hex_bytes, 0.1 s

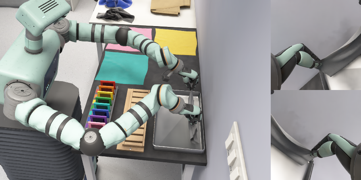R 227 856 701, 23 97 -2, 97 -23 -9, 0, tips 12 31 106, 14 42 105, 6 38 53. L 247 855 895, 24 97 -3, -97 24 10, 0, tips 12 -30 106, 14 -42 105, 6 -38 53. Base. Camera 973, 0 70 72, 100 0 0

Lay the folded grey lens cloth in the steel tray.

7FC7A682F8247F87F7FFB80080080080080080080080080080485E83D7DA804801FFF800800800800800800800800800800800800
